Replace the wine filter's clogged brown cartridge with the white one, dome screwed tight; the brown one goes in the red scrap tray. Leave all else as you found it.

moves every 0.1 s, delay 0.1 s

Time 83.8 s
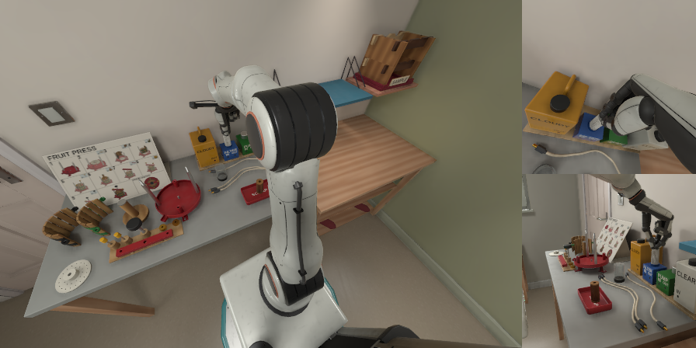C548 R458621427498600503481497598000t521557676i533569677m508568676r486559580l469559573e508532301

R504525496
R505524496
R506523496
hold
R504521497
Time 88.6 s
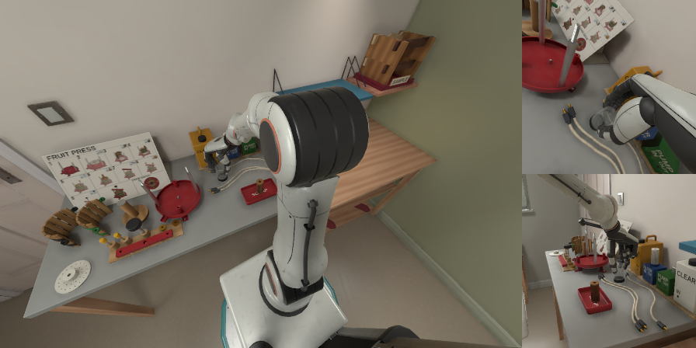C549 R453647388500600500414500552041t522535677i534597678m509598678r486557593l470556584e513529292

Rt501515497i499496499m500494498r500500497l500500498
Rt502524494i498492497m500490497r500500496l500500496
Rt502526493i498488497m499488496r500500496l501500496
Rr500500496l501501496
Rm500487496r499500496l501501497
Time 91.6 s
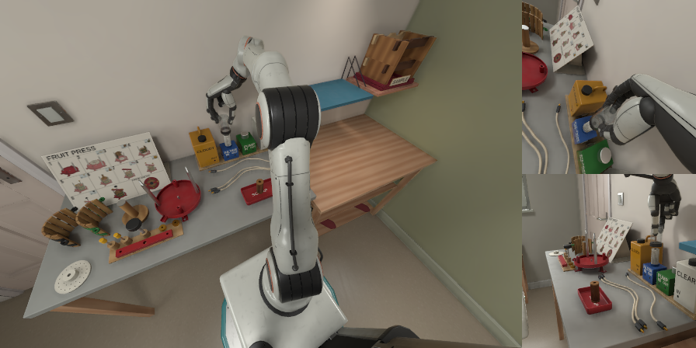C549 R458606426500600500405500531038t522538676i534597678m509597678r486560579l469559572e511540319

hold
R501501498
R501503498
R501507499
R500511499
R500517498
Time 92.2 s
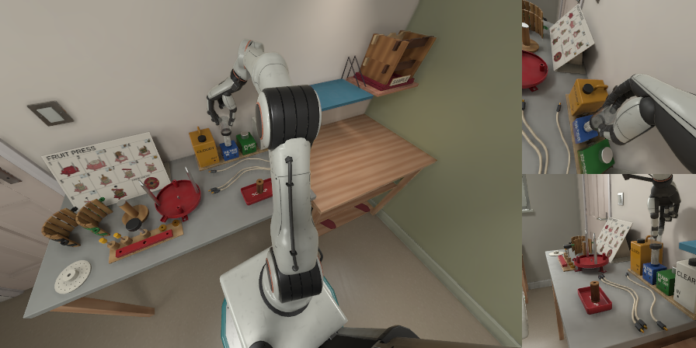C549 R458609426500600500405500531038t522538676i534597678m509597678r486560579l469559572e511540319

R500521498
R501523499
R501521499
R501518499
R500514499
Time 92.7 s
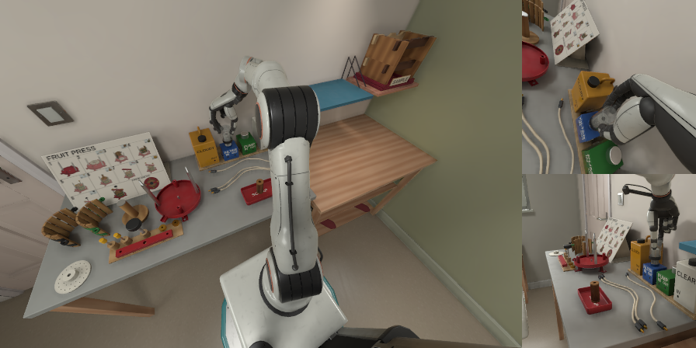C549 R458621426500600500405500531038t522538676i534597678m509597678r486560579l469559572e510540320

R501511499
R501507499
R500503499
R500503499
hold
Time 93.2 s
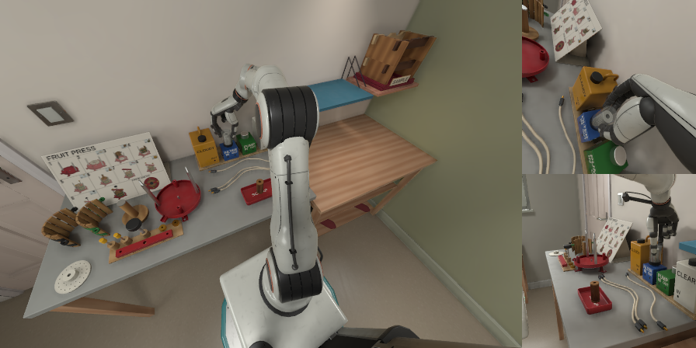C549 R458625426500600500405500531038t522538676i534597678m509597677r486560579l469559572e510541321

hold
R500501499500508500500t501521494i499489497m500488496r499501500
R500501499500517500500t500520495i499490497m500489496
R500501498500524499500t500519496i499491498
R500501498500529499500i499492498m500490497
R500501498500529499500
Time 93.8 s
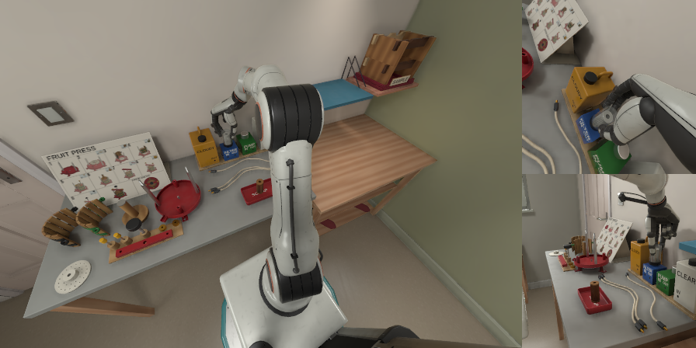C549 R458625426500600499418500557038t520537677i534596677m509596677r486561580l469559572e510536312

R501501498501527499500t503519495m500491497
R501501498501524499500t503518496i498493499
R500501498500522500500
R500501499500521500500t502517496
R500501499501520499500
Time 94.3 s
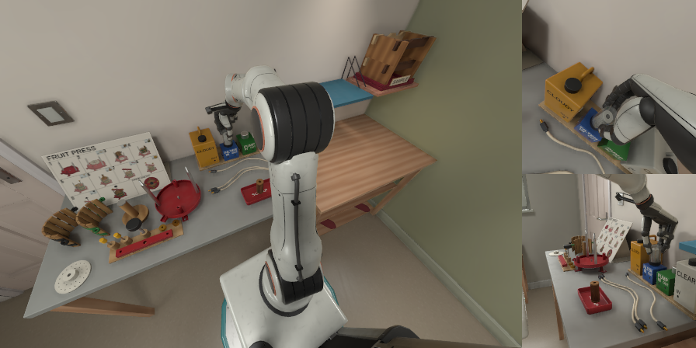C549 R458625426499600499453500588039t521537677i533597678m509597677r486561580l469559572e510533304

R500502498500520498500
R500502498500520499500
R500502499500522499500
R500502498499524499500
R499502499499528499500
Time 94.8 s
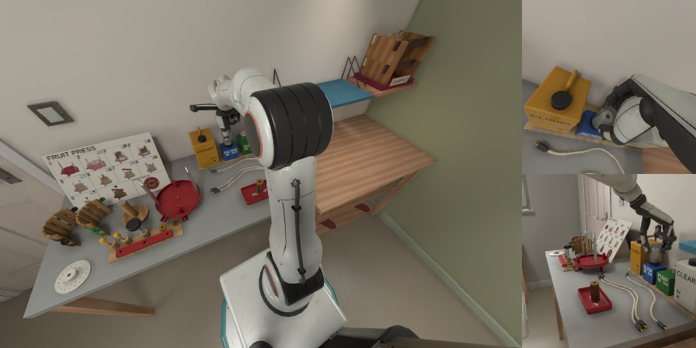C549 R458625426499600500491500600039t521537677i533597678m509597677r486561580l469559572e507533302

R499502499500531498500
R500502499500537498500
R500502499499542499500
R499502499499537499500
R499502499499528498500
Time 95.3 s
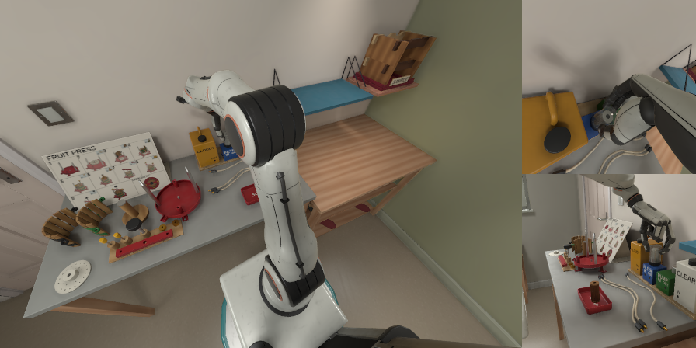C549 R458625426499600501554500584039t521537677i533597678m509597677r486561580l469559572e497538310

R499502499499517499500
hold
Rt504517496i499492498
hold
Rt503514497i499493498m499492498
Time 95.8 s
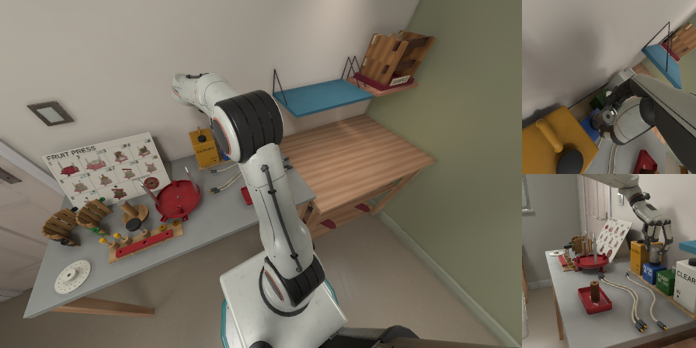C549 R457625426500600500570500571039t521537677i533597678m509597677r486561580l469559572e494541314

R501501499t501506499i500497499m500497499
R502500500t499500500i500500501m500501500
R502500500500499500500t499499500i500501500
R501500499500498500500t499499500i500502500m500502500
R501499499500491500500t500498500i500503500m500502500
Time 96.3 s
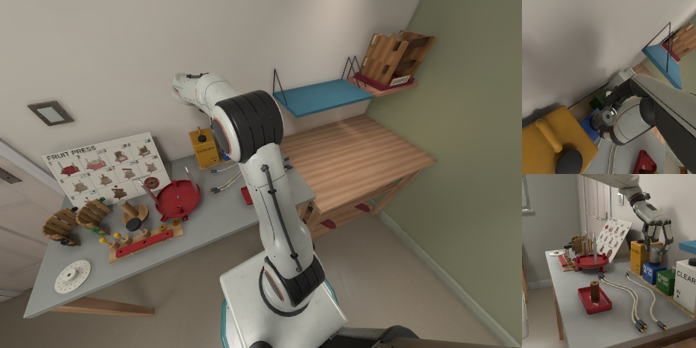C549 R458625426500600500569500572042t521535677i534598678m509598677r486561580l469559572e494540313

R501499500500480500500t500495500i500505500m500505500r500500501l500500501
R502498500500468500500t500492499i500505500m500507500r500497504l500499502
R502498499500459501500t500494500i500504500m500504501r500497509l501497507
R502498499501460502500t500498500r500500506l501498505
R502498499501466502500t501500500r500499504l502497505
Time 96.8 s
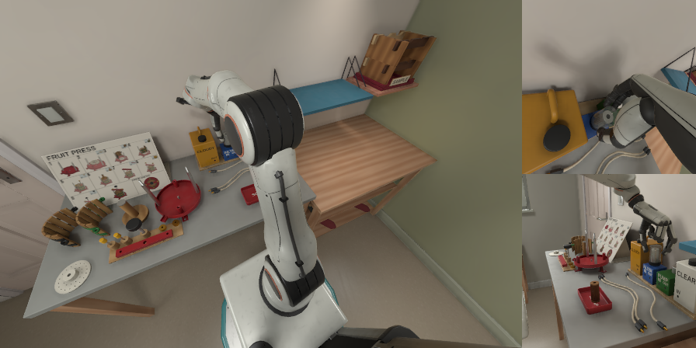C549 R458626426501600499522501597056t521527677i534604678m509605678r486558586l469557577e504534304

R501498499501470502500r500500503l501498504
R501498500501473502500
R502497500501477501500r500500503l500500503
R501498500500478501500r500500503
R501498500500478502500r500500503l501501502
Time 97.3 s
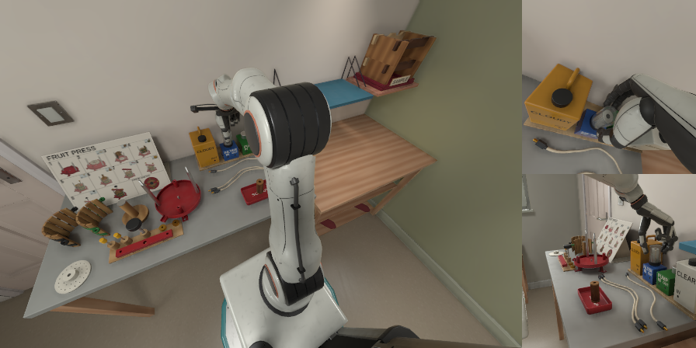C549 R458625426501600500470501595056t521528676i534605678m509605678r486558591l470555583e509533303

R501498500500478502500r500499502
R501498500500478501500
R501498500500477501500l500500501
R501498500500475502500
R501499500500472502500
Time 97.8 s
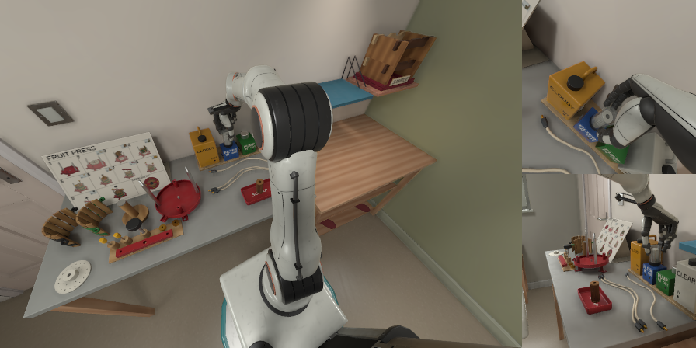C549 R458625426501600500433501574056t521528676i534605678m509605678r486557594l470555584e510535309

R500499500500470501500t500501500i500498500m500498500
R500499500499473501500t500505500i500495500m500494500
R501498499499477501500i500495500
R501498499499486501500t500504500i500495500m500494500
R501499500499496501500t500503500i500495500m500494500
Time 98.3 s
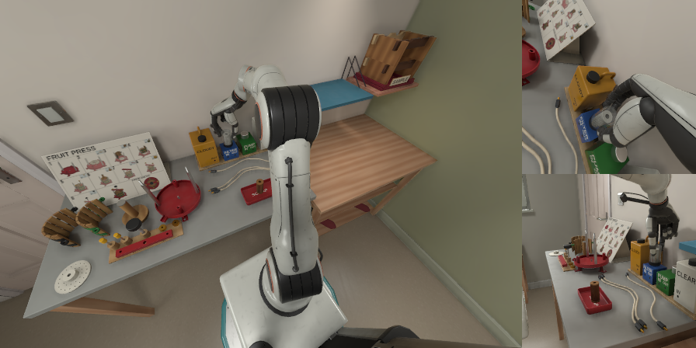C549 R458625426501600501406500534046t522532676i534600678m509599678r486557594l470555585e510540320

R501500499499507501500t500503500i500495500m500494500
R501499499500516500500t500504500i500499500m500500499
R500499498500523500500t499500500i500498500m500498499
R500499499500528500500t500506499i499495499m500494498r500501499l500500498
R500499499500530499500t502512497i499492498m500491497r500500496l501500496
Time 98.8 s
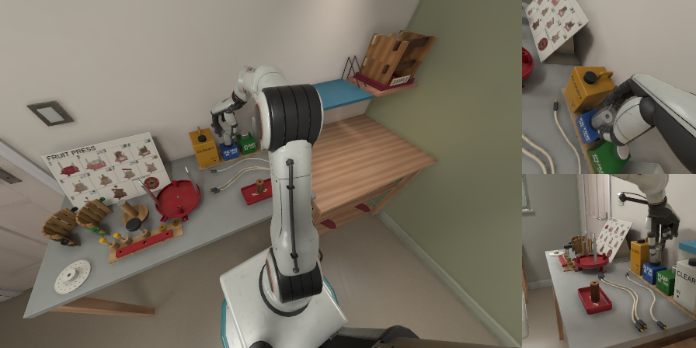C549 R458625426500600499417500556042t521534677i534597679m509597678r486557594l470555585e510536313

R501499499501528499500t502517496i498490498m500490497r500500496l501501496
R501499498501525499500r500500496l501501496
R501499498501524499500t502517496m499490497r500500496l501501496
R500499498501523499500i499490497r500500496
R500499498500522499500r500501496l500501497
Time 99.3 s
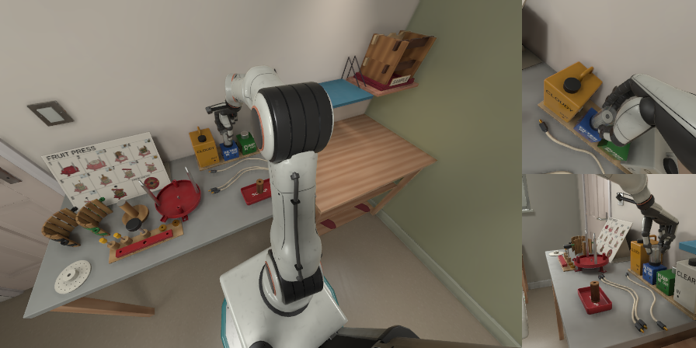C549 R458625426500600499454500589039t522536676i534596678m509595678r486557587l470556578e509533304

R500500499500522499500m500490497r500501496l500501497
R500499499500523499500
R500499498500525499500r500501496l500501497
R500500498500527499500
R500499499500530499500
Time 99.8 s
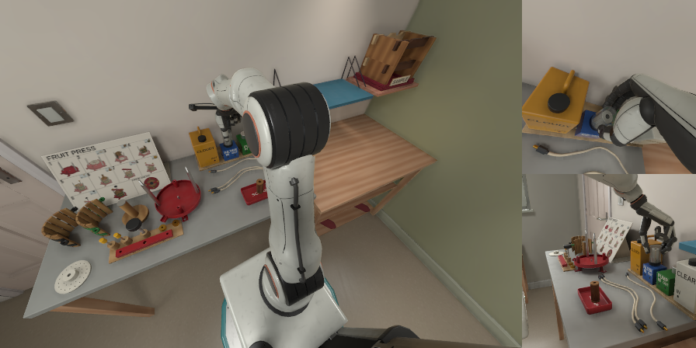C549 R458625426499600499497501600039t522536676i534596678m509595678r486558582l470558574e506533303

R499499499500536498500r499502498l500501499
R499499499500542498500
R499499499500540499500
R499499499500532499500t501516496i498492498m500491497r500502499
R499499499499520499500t501508499i499496499m500496499r500501500
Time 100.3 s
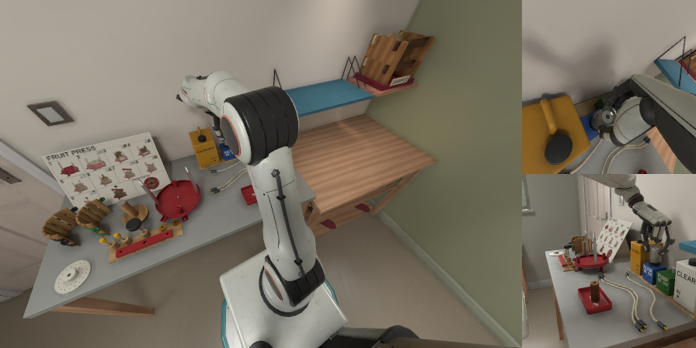C549 R458625426499600501561500579039t521535676i534595678m509595678r486560580l469559572e496539312

R499499499499507499500t501500500i501500500m500499500r500499500
R500499499t501499500i500501500m500501500r500499500
R500499499500499500500t501498500i500502500m500501500
R500499499500492500500t500498500i500502500m500502500
R500499499500482500500t500497500i500503500m500503500
